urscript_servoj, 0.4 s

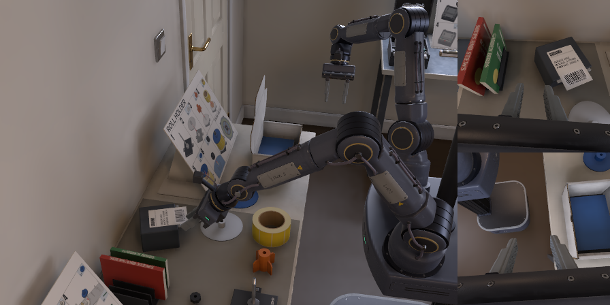R joints 34 10 -21 92 11 89 -144, 290 -443 218, 1 53 -85, 100 -3 0, 50. L joints -12 38 -15 89 -17 11 4, 667 203 165, 68 -8 -73, -11 -99 0, 30. Torso joints 476. Base. Camera 373 1238 1141, 14 -81 -57, -98 -17 0
servoj([0.5858, 0.1716, -0.3658, 1.5986, 0.1960, 1.5465, -2.5110]) # right
rq_move(140) # right
servoj([-0.2017, 0.6624, -0.2637, 1.5617, -0.2901, 0.1933, 0.0672]) # left
rq_move(185) # left
set_torso([0.476])
set_base([0.000, 0.000, 0.0000])

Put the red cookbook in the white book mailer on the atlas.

servoj([0.2114, 0.7448, 0.0624, 1.2519, -0.2530, 0.3785, -0.2358]) # left
